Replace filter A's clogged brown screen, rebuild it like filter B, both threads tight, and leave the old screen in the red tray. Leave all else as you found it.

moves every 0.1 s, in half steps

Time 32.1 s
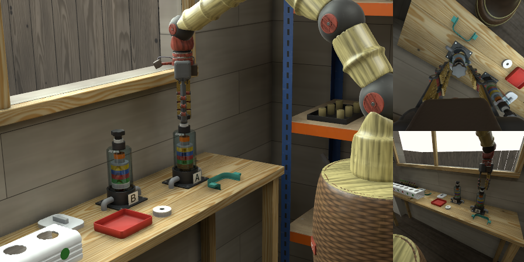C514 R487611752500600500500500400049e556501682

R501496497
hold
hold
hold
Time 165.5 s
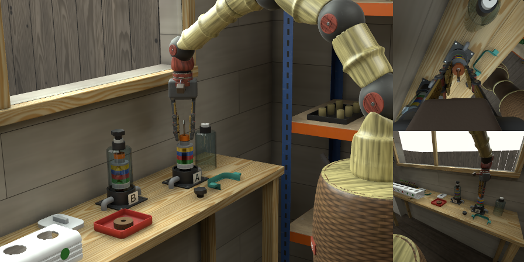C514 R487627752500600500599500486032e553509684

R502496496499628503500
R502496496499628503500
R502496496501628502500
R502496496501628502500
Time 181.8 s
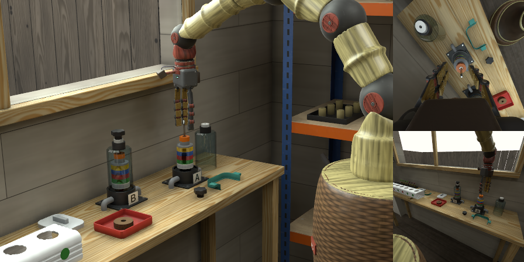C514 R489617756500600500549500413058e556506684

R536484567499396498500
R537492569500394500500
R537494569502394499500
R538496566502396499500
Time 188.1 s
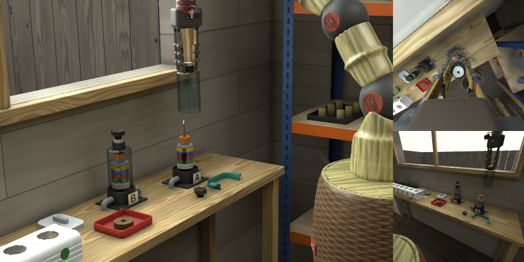C514 R490571758500600500591499541038e562494679

R483504457
R489516471
R498530485
R500542493
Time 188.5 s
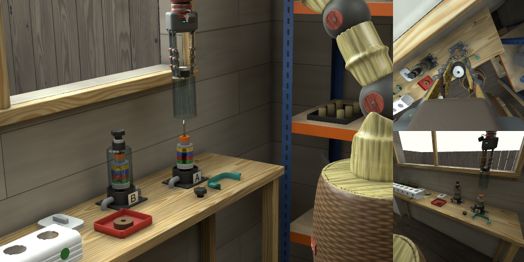C514 R487575752500600500591500541038e561493676

R502554496
R501568497
R502578496
R501582497
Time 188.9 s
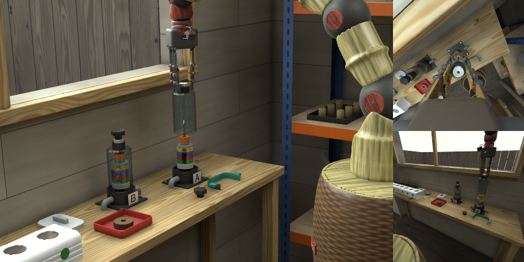C514 R487589752500600500591500541038e559496678

R503580498
R502570499
R503558498
R503544498
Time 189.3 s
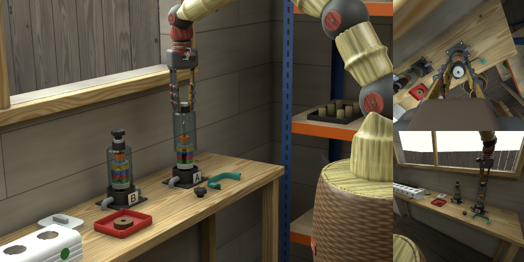C514 R487604752500600500591500541038e557500680

R502528496
hold
hold
R502494499
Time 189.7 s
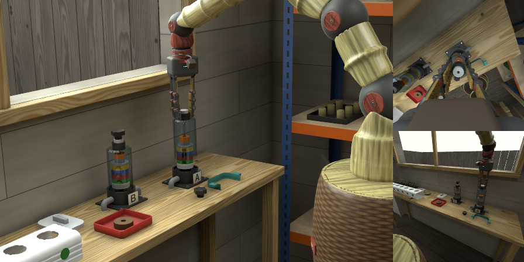C514 R487609752500600500591500541038e557501680

hold
hold
R502496499
R502498499
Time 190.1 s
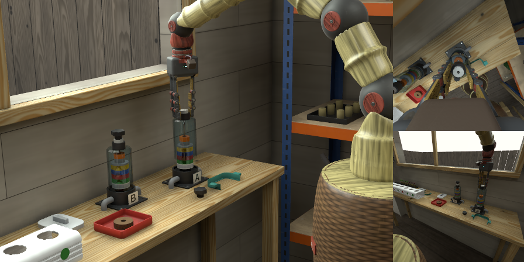C514 R487609752500600500591500541038e557502681

R503502498
R503506498
R503506498
R502506499
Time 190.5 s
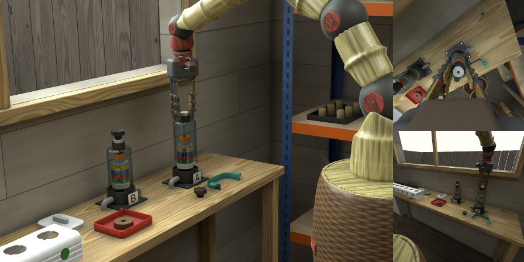C514 R487611752500600500591500541038e556502681

R501506497
R502508496
R502508496
R503508498
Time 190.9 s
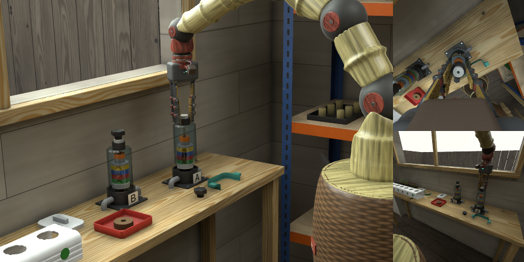C514 R487613752500600500591500541038e556503681

R502504499
R502502499
R502504499
R502506496
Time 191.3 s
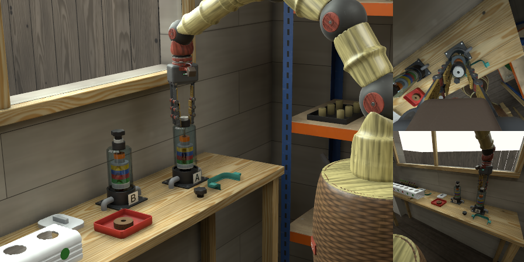C514 R487615752500600500591500541038e556504682

R502504496
hold
R503496498
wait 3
R502498496501500502500
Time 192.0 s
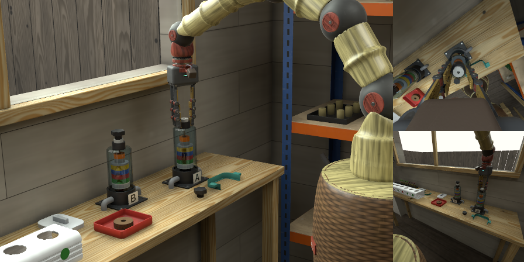C514 R487616752500600500591500541038e555504682

R502502496
R502506496
R502506499
R502506499
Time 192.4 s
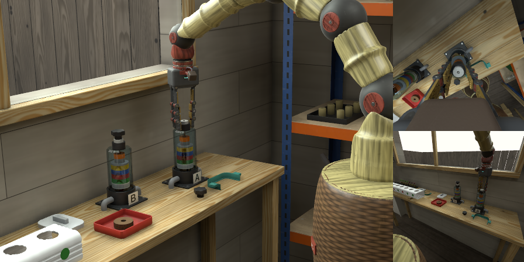C514 R487618752500600500591500541038e555505682

R502506499
R502508496
R502506496
R502504496
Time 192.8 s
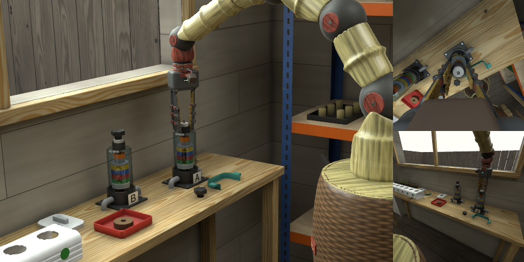C514 R487620752500600500591500541038e555505682

R503496498
hold
hold
hold
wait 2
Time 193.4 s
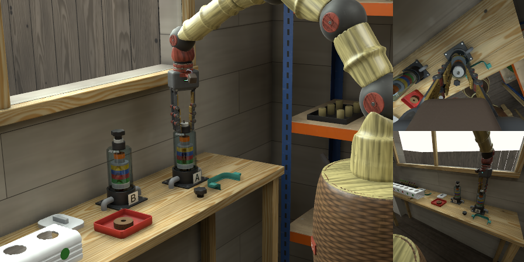C514 R487620752499600500591500541037e555505683

R501496497500500500520
hold
hold
hold
hold
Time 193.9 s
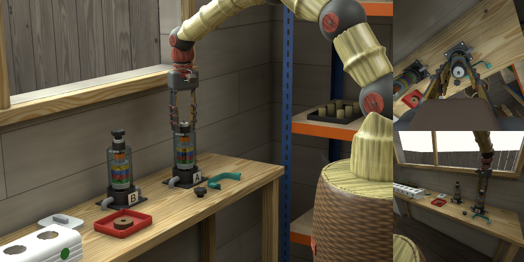C514 R487620752500600500591500541050e555506683

hold
hold
R503496498
R503488498
R503466498
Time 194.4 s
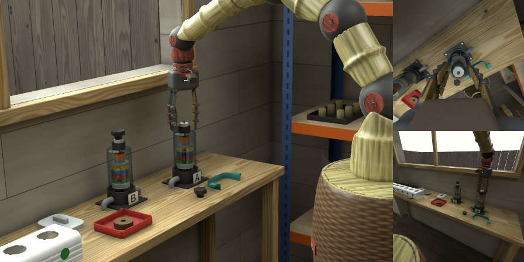C514 R487619752500600500591500541058e555505682

R503446493501494502500
R507438481501482502500
R515448460500464500500
R523468434499440498500
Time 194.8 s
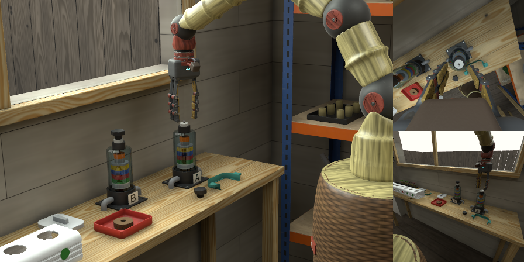C514 R488609749499600500586501552058e558499678

R529494414499418498500
R533520405501402497500
R531542406501394497500
R528564412499390498500
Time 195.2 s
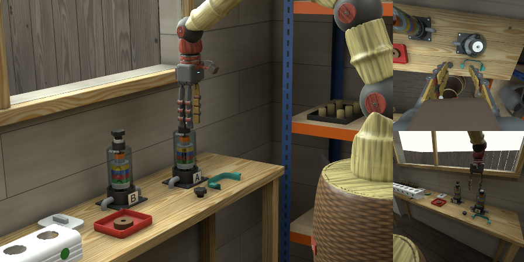C514 R494612731500600501538500593058e563491668

R524580424499390498500
R522592440500392500500
R517598452500394500500
R513600464500400500500
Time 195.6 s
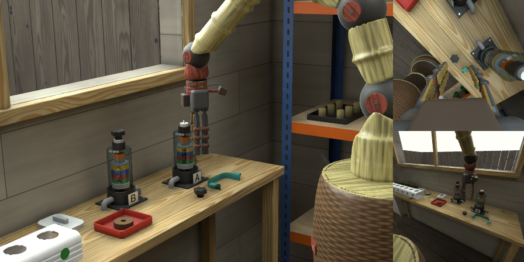C514 R499631718500600500464500593058e561494666

R509594476500414500500
R506578487500444500500
R503556493500472500500
R502526496
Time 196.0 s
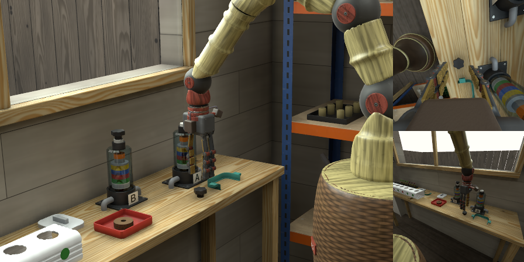C514 R500648715500600499428501569058e556501669

R503504498501498502500
hold
hold
hold
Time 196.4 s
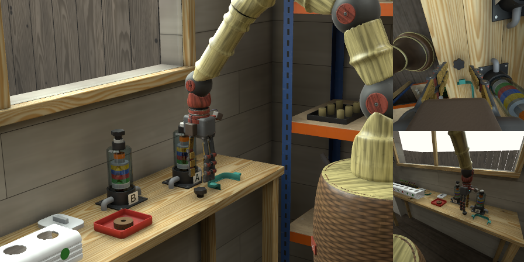C514 R500649715500600500427500569058e556502669

hold
R500498500
R500498500
hold
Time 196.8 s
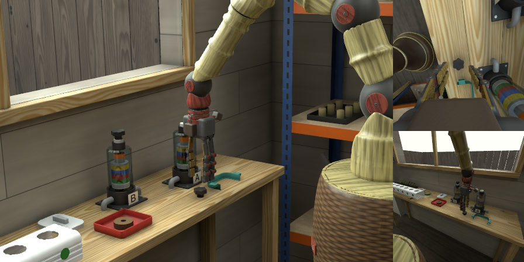C514 R499649715500600500427500569058e555502670

hold
R502522499500506500494
R502546499500512500500
R502562499500510500500
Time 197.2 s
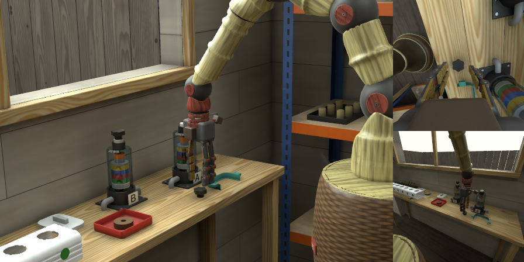C514 R500654715500600500430500572058e553505671

R500552500
R501532497
R502508496
hold
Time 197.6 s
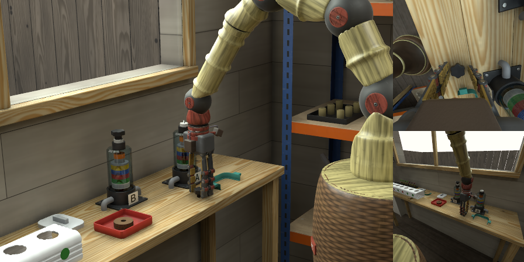C514 R499662715500600500431500573052e551510673

hold
hold
hold
hold
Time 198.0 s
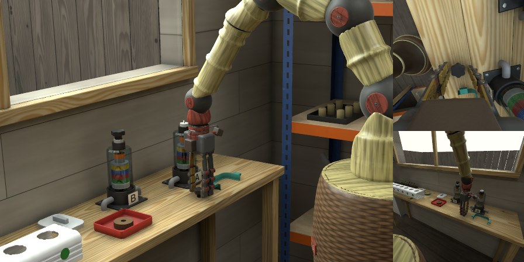C514 R499661715500600500431500573052e551509673

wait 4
R503496498
hold
hold
hold
R501496497500500500476
hold
hold
hold
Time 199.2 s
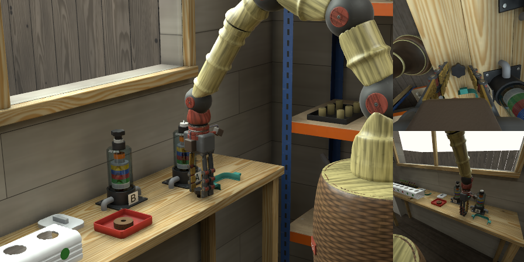C514 R499661715500600500431500573051e551509673

hold
hold
hold
hold
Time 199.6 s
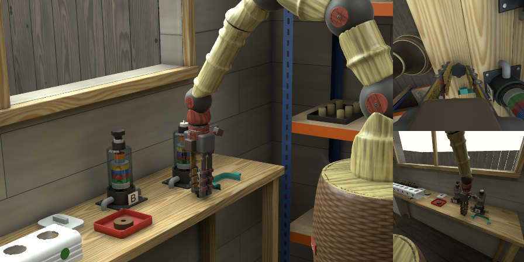C514 R499661715500600500431500573037e551509673

hold
hold
hold
hold
R502482499
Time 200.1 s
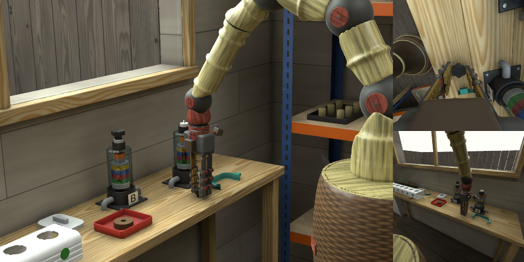C514 R499661715500600500431500573036e551509673

R502456499
R501422502500486500500
R502390503500466500500
R500370512502444499500
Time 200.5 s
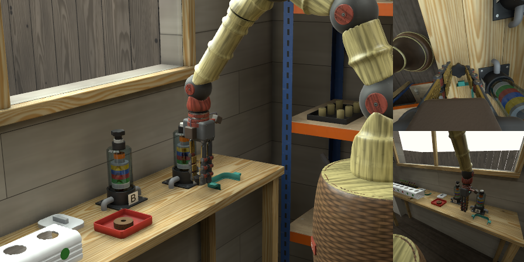C514 R499648716500600500424500565036e556501670

R495360522502428499500
R490364534501418497500
R485368549499416498500
R479378569499416498500
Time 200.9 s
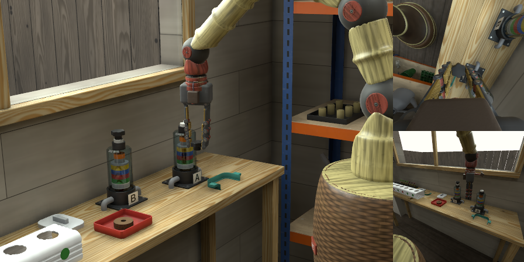C514 R497622722499600501402499518036e563491666

R473390587499414498500
R469414599501418497500
R466444605502426499500
R471476595502446499500
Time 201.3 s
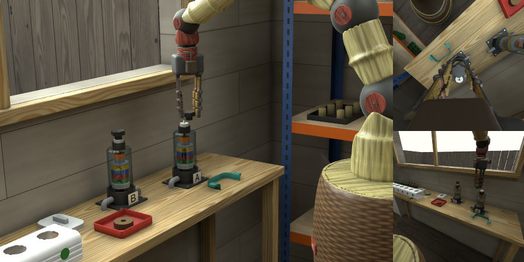C514 R491604741500600500407500463036e561494673

R478502572501468502500
R489512540501486502500
R498506515
hold
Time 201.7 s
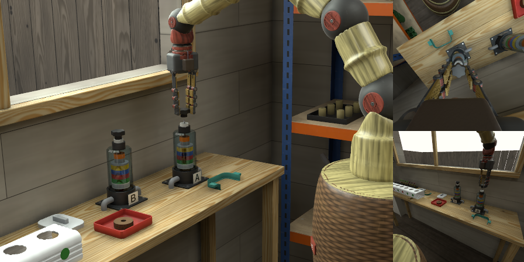C514 R487606752500600499414500450036e557500680

hold
hold
hold
hold
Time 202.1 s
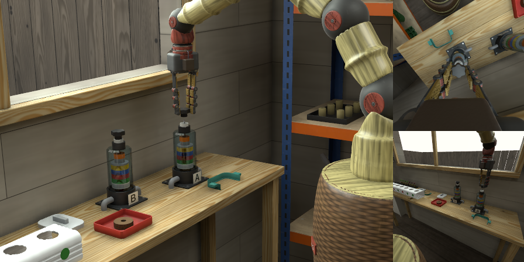C514 R487606752500600500413500450036e557501680

R501498497
hold
hold
R502496499
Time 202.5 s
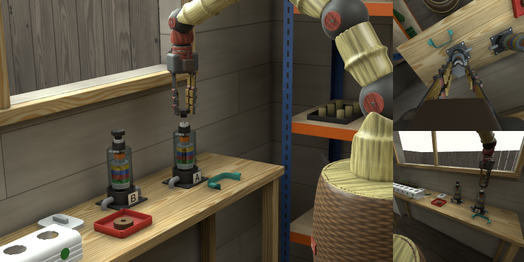C514 R487606752500600500413500450036e557501680

hold
hold
R502504496
R504512495
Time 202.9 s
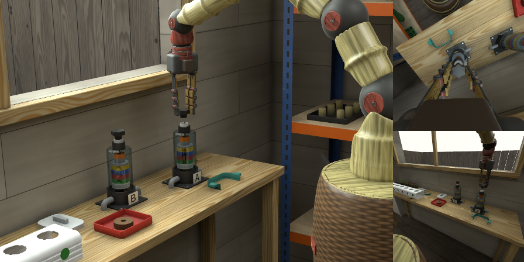C514 R487607752500600500413500450036e557501680

R504516495
R502512496
R501510497
R502508499
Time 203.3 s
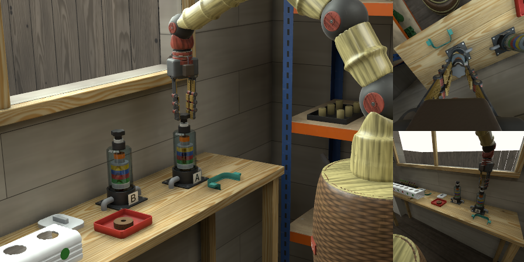C514 R487610752500600500413500450036e556502681

R503504498
hold
hold
R501500497500546500500
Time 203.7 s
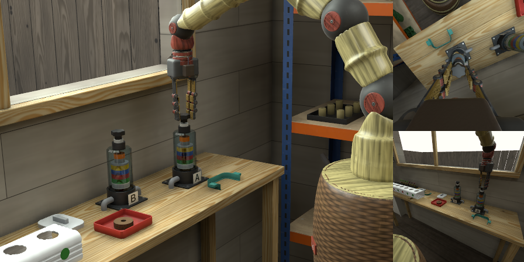C514 R487610752500600500413500451036e556502681

R501500497500592500500
R501500497501618502500
R501500497501620502500
R501500497501620502500
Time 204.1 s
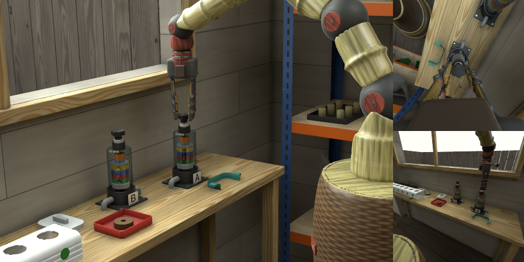C514 R487610752500600500404500528036e556502681

R501500497501620502500
R502500499501620502500
R502500499501620502500
R502500499501620502500
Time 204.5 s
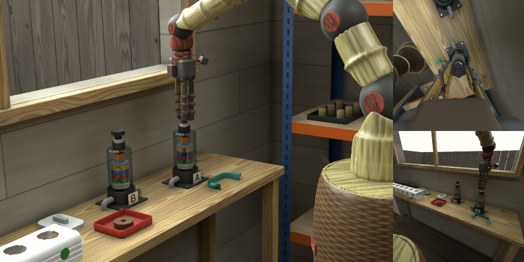C514 R487610752500600500455500589036e556503681

R502500499501620502500
R502500499501620502500
R503500498501620502500
R503500498501622502500
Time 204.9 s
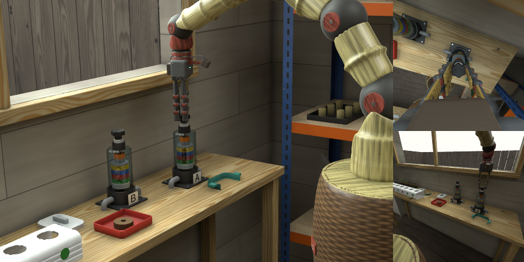C514 R487610752501600499536500593036e556503681

R503500498501622502500
R503500498501620502500
R503500498501620502500
R503500498501620502500
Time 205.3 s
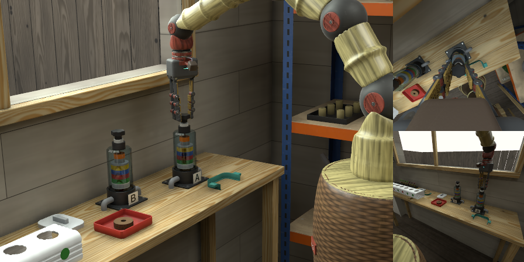C514 R487610752500600499593500537036e556503682

R505500497501620502500
R505500497503620501500
R505500497503622501500
R504500495501622502500
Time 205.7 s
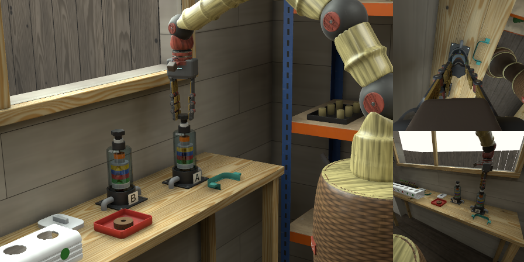C514 R487610752500600500590499456036e556503681

R504500495501620502500
R504500495501620502500
R504500495501620502500
R502500496501620502500
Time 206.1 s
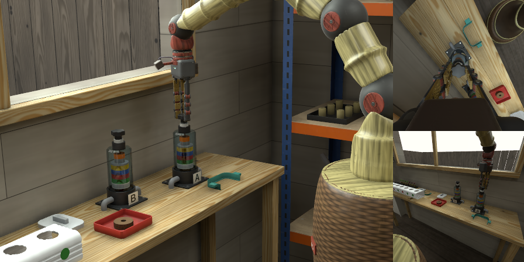C514 R487610752500600499529499404036e556503681

R502500496501620502500
R502500496501620502500
R502500496501614502500
R502500496503576501500
